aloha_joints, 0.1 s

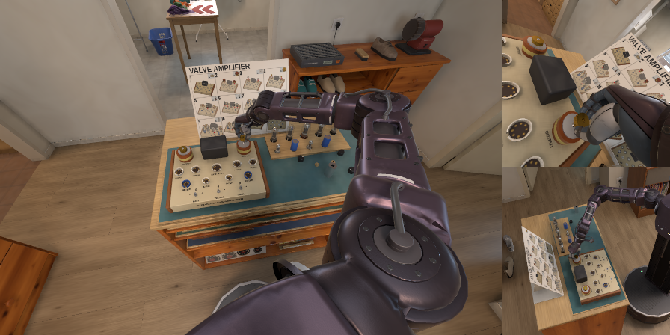R joints 77 65 -92 93 63 -43 35, 553 -312 128, 0 1 -100, 100 9 0, 19, tips 13 23 104, 20 55 105, 5 55 105, -8 35 47, -18 34 43. Torso joints 760. Base. Head -35 53. Camera 113 -45 614, 50 -34 -80, -57 -82 0
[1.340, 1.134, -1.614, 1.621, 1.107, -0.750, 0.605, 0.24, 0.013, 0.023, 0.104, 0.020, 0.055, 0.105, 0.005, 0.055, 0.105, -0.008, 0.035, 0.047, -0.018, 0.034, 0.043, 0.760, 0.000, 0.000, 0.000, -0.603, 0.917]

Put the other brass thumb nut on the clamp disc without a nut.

[1.323, 1.133, -1.613, 1.605, 1.132, -0.723, 0.590, 0.06, 0.015, 0.042, 0.097, 0.018, 0.045, 0.102, 0.004, 0.044, 0.101, -0.008, 0.035, 0.047, -0.018, 0.034, 0.043, 0.760, 0.000, 0.000, 0.000, -0.603, 0.917]
